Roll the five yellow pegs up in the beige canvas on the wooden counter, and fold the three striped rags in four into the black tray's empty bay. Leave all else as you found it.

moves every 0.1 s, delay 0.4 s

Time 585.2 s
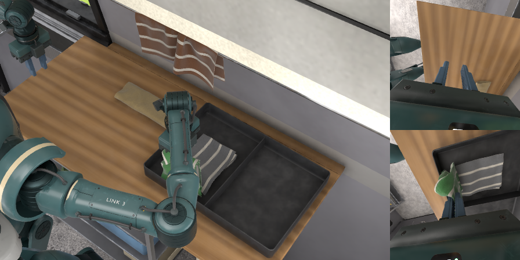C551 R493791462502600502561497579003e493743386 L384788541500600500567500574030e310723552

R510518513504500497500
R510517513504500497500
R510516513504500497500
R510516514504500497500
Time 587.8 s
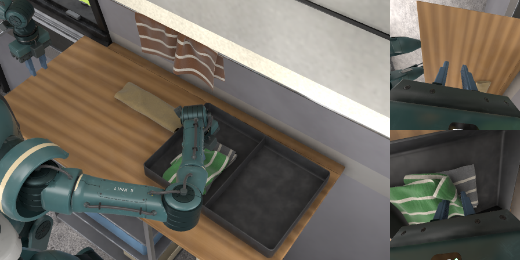C551 R511815485515597520559475577028e495750400 L384788541500600500567500574030e310723552

hold
hold
hold
hold
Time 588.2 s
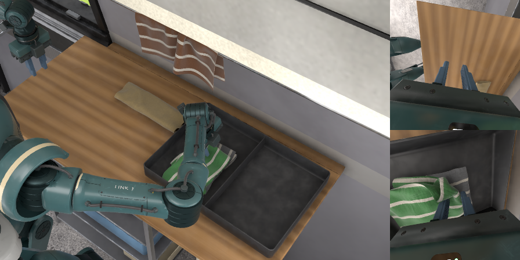C551 R514815489517596523558471576028e496751403 L384788541500600500567500574030e310723552

R499502500
R499505501
R500506502
R502505502
R504503504
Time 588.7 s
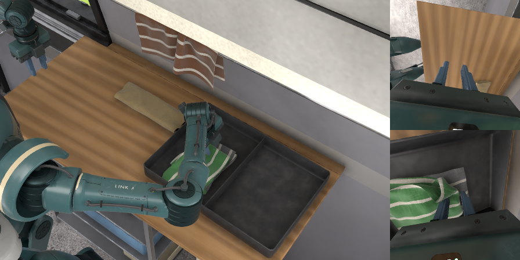C551 R514815490518596523558471576028e496751403 L384788541500600500567500574030e310723552

R505501507
R506500510
R507500509
R504500505e500498505
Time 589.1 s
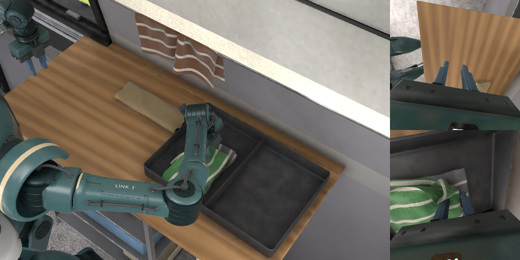C551 R515817491518596523558471576028e496752404 L384788541500600500567500574030e310723552

Re500497501
hold
R500500500
R500499500
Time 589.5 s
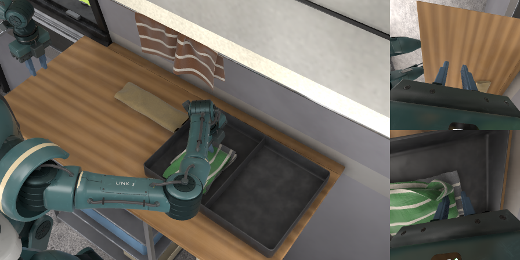C551 R517817494518596523558471576028e496752408 L384788541500600500567500574030e310723552

R499492500
R498485498499500500500
R496483497499500501500
R493484495499500501500
R489487490498500501500
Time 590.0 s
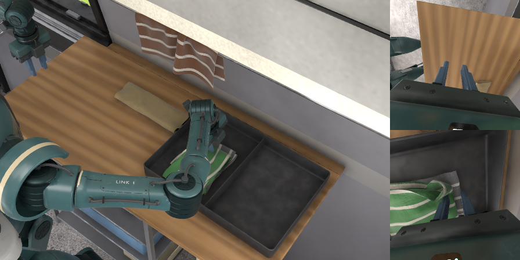C551 R517817495518596523558471576028e496752409 L384788541500600500567500574030e311722552

R485489487
R484494486
R484499487500500501500
R486503488
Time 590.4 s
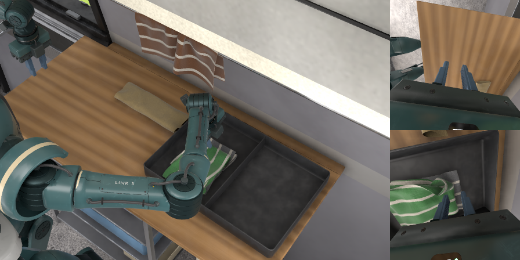C551 R515810493517596522558472576028e496749407 L384788541500600500567500574030e311722552

R488505490
R492504494
hold
hold
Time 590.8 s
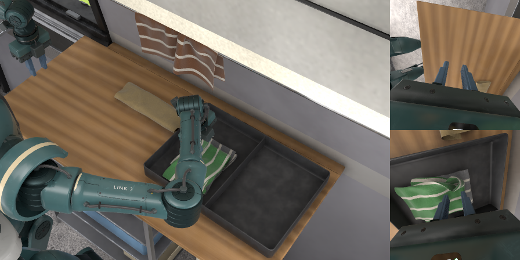C551 R508808487516596521559474576028e496748401 L384788541500600500567500574030e311722552

hold
R499509498
R497517496501500499500
R497519497502500498500
R498515498502500498500
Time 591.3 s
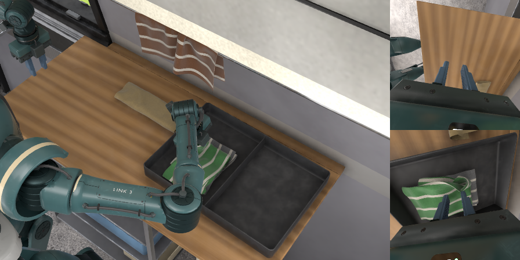C551 R505809484516596521559474577028e495748398 L384788541500600500567500574030e311722552

R500510499
R501506501
R503504504e501499504
R506502508e502497509
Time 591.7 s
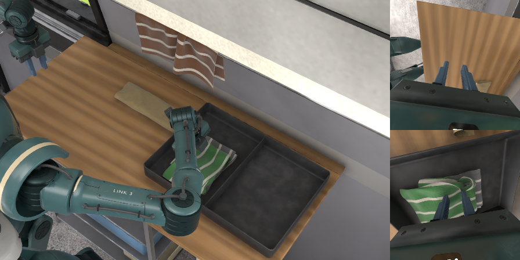C551 R505814483517596522558472576028e495750397 L384788541500600500567500574030e311722552

R508501511
R509500511
R508500510
R506500509
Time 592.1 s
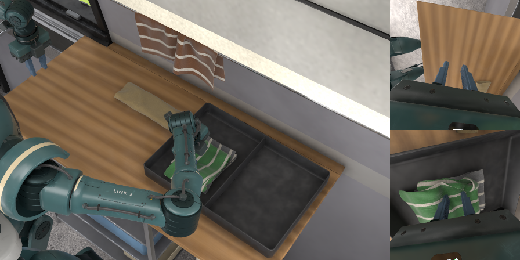C551 R505817484518596523558471576028e495751398 L384788541500600500567500574030e311722552

R504500506
hold
hold
hold
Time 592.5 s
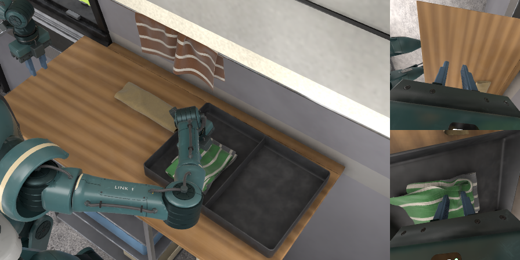C551 R508818488518596523558471576028e495751402 L384788541500600500567500574030e310723552

R503500504501500499500
R506500508502500499500
R507500510502500499500
R507500511502500499500
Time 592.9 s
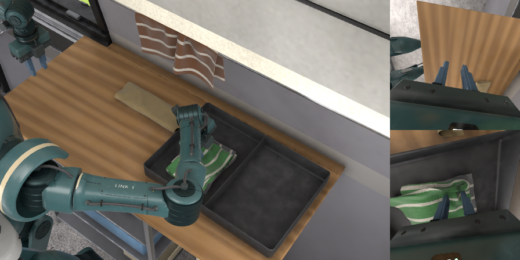C551 R510818490518596523558471576028e496751404 L384788541500600500567500574030e310723552

R507499512502500498500
R507499510
R504500506501500499500
hold
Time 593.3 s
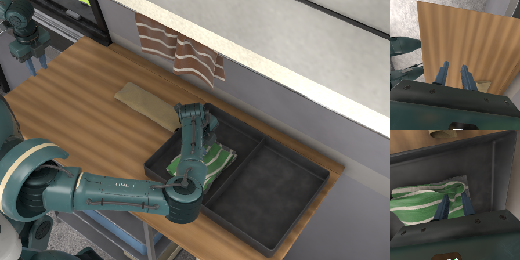C551 R512818493519595525558468575028e496751405 L384788541500600500567500574030e310723552

hold
hold
R502491503501500499500
R504481504502500499503
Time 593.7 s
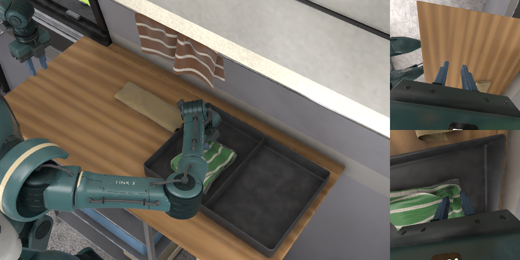C551 R514817497521594527557466575028e496752409 L384788541500600500567500574030e310723552

R502474500503500498500
R497473494503500498500
R495471490503500497500
R494472487504500497500
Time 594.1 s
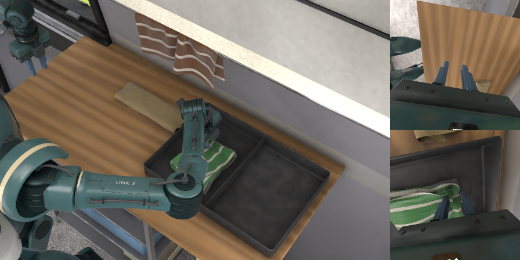C551 R515815498522593528557464574029e496752408 L384788541500600500567500574030e310723552

R492474484505500497500
R491476482505500496504
R489479481505500496500
R488481481505500497500
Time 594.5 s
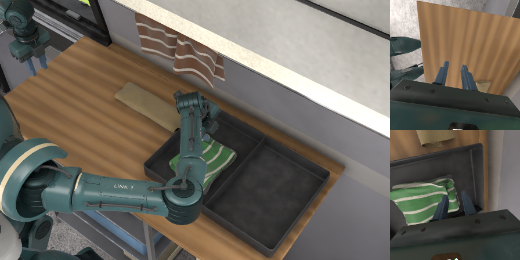C551 R514803494526591532555459572031e496748403 L384788541500600500567500574030e310723552

R488484481504500497500
R490488482503500497500
R494494489
R498499497501499500500
